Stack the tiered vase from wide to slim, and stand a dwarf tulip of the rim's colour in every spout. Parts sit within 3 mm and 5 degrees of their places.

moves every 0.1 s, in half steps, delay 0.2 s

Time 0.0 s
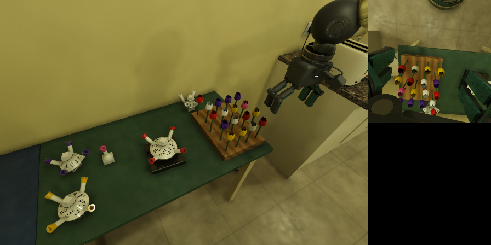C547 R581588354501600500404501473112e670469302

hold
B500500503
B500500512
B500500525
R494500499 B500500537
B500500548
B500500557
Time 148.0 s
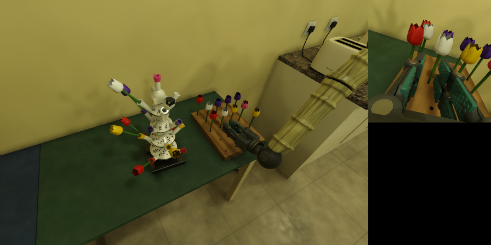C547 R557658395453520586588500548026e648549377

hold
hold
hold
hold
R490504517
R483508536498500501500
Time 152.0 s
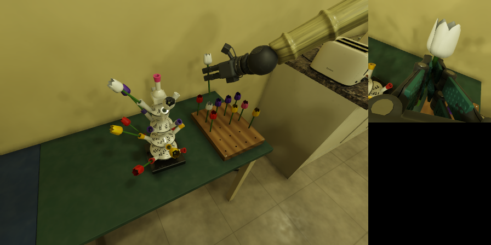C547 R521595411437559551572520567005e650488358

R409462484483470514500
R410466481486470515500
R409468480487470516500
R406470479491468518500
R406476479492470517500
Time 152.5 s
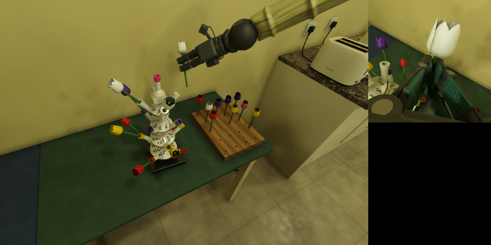C547 R495583406420556521548539578005e637489357

R412480480494474516500
R422484481496480512500
R441490484498486508500
R462494490499492506500
R482500495499496503500
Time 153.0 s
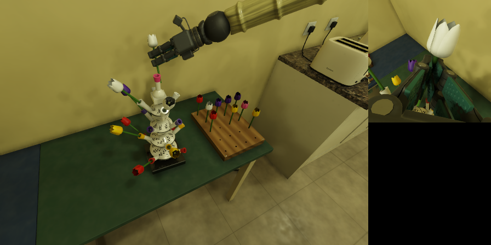C547 R474577401412547498524549584005e626498360

hold
R499500498
hold
hold
R503508498501502502500
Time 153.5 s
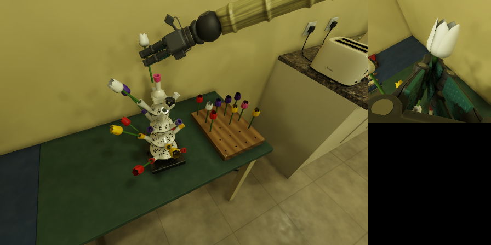C547 R468576399411544494519550585005e622501361

R507514493
R508518490499502503500
R507520488
R504522485
R505526482
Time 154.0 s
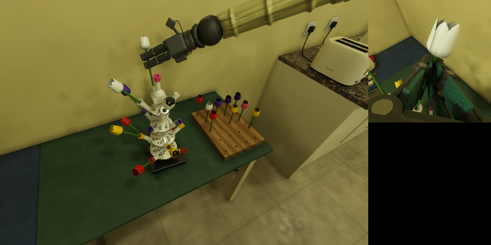C547 R469579397410543495519550584005e626505363

R507530478
R508530480
R508526483
R504520488
R500512490
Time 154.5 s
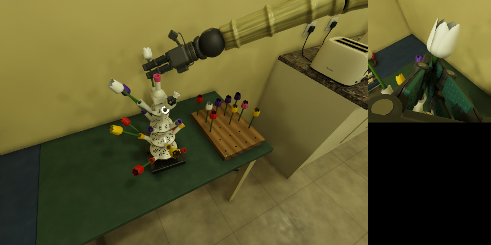C547 R471586393410543495520550584005e628509366

R500506493
R501502497
hold
hold
R497500499501500497500
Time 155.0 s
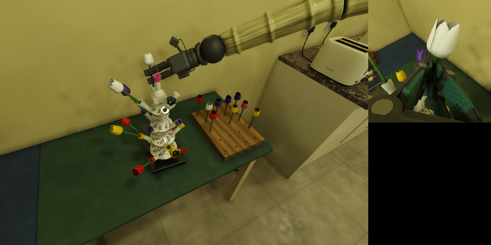C547 R472589391410543495519550584005e630512367

hold
hold
R499500498502502499500
R500500500500502500500
hold
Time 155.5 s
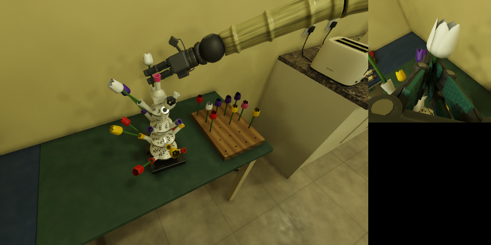C547 R472589391410544496520549585005e628510366

hold
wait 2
R499498498502502499500
hold
hold
R500500500
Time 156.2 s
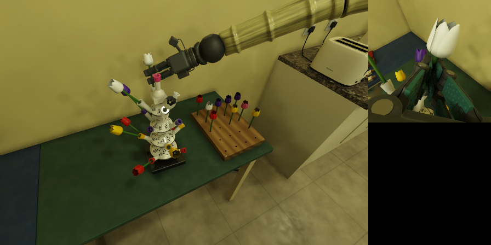C547 R472589391411545497521549584005e628510366

hold
hold
hold
R499500498500500500520
hold
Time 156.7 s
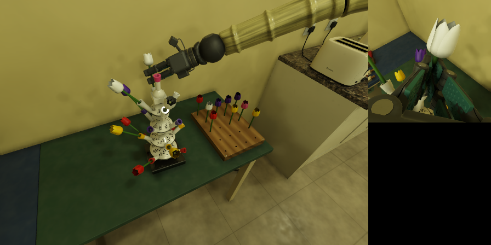C547 R472589391411545497522549584005e628509366

hold
hold
hold
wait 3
R512494499
R523488499
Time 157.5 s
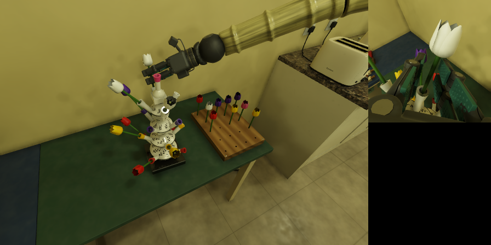C547 R472589391411545497522549584026e628510366

R539478500
R552472499
R568464500
R578462498
R588460498
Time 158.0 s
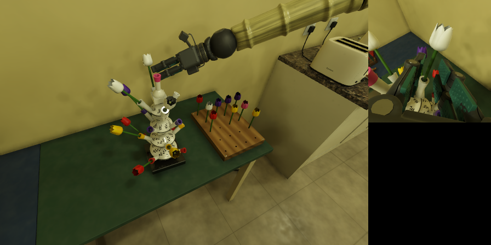C547 R482584391411545497522549584026e637506366

R597464500
R600470498e593468483
R600478495e594476482
R600486495501496502500
R601490492505492504500
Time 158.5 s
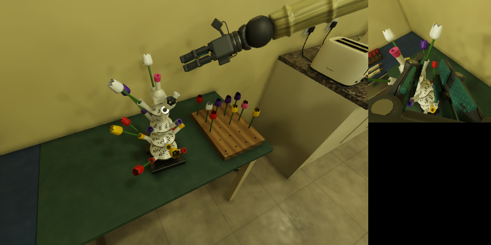C547 R510574391410544498522549584026e666495362

R601498492508488509500
R600506490511486512500
R600514490513484515500
R599520489514482517500
R599528489515484519500
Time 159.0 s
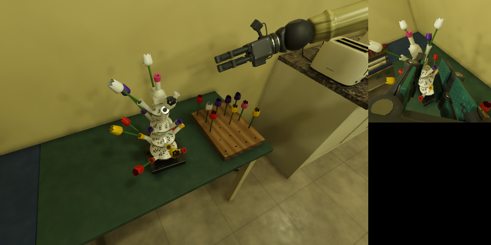C547 R538574389407536492509543590026e697506359

R596536488517486518500
R591544489517488518500e597598475
R589548488514490517500e591598470
R585554491513494515500
R580560489515498514500
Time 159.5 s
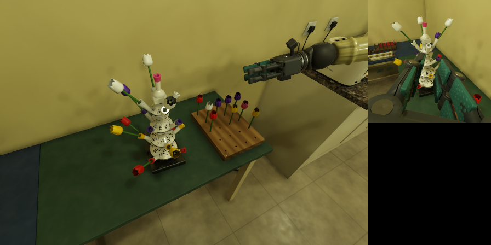C547 R562583387404523486493530595026e721525355

R575566490513500513500
R573570494512504511500
R567574496511508509500
R563580496509512506500
R558584500509516503500
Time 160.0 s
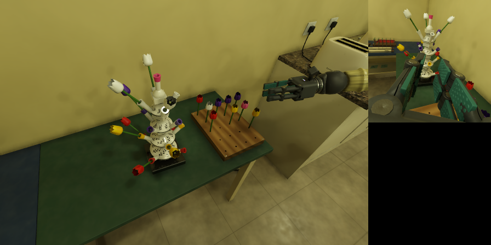C547 R584600385401512489491517598026e740547344

R553584503508518502500
R549588508508520497500
R542590512507522496500
R537594519507526496500
R530594523507526493500
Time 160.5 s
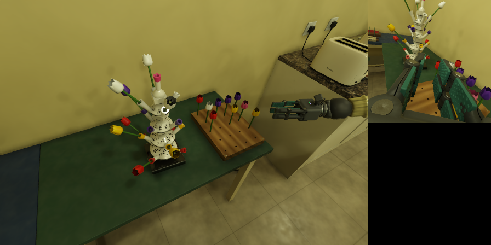C547 R599624386401511507508509599026e749558336

R521594531505526489500
R514592542505526489500
R503582551505522489500
R494568555503520491500e455518540
R491546547501514494500
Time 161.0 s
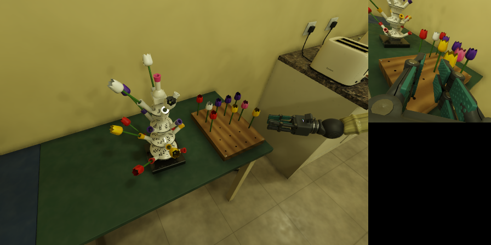C547 R605652397407517532533501594026e742562343

R491526533501506497500
R492508517
R493502504
hold
hold
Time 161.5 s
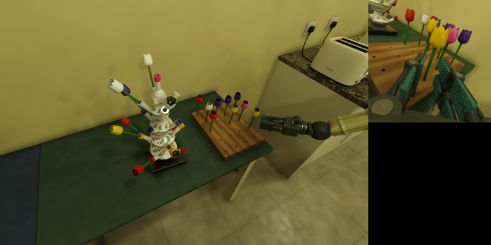C547 R604659405409519538539500592026e735564349

hold
R500498500
R491500504
R473504511
R456508517502502499500
R445510523
